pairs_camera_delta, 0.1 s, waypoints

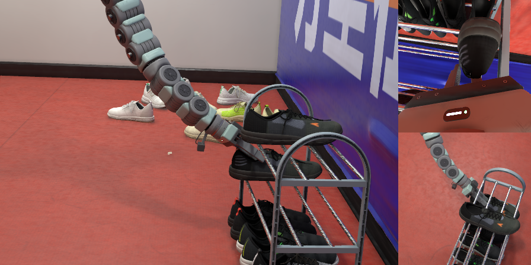R 190 79 2070, 81 57 11, -19 8 98, 25. Camera 891, 4 -96 -26

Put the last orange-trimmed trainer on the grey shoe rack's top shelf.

position x=-3 y=-1 z=+0 rotation rx=+0.0 ry=+0.1 rz=-1.0 grip=-25
